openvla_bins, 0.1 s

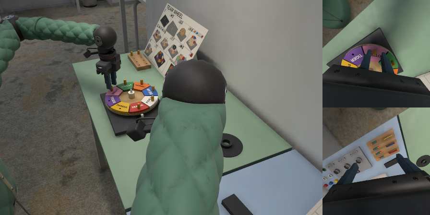R 47 145 504, 1 80 60, -15 -59 79, 110. L -210 -98 1168, 1 80 60, 41 -55 73, 28. Base. Camera 706, -1 -80 -60

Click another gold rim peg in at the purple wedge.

128 128 128 128 128 128 255 130 112 138 128 128 128 65 128 128 128
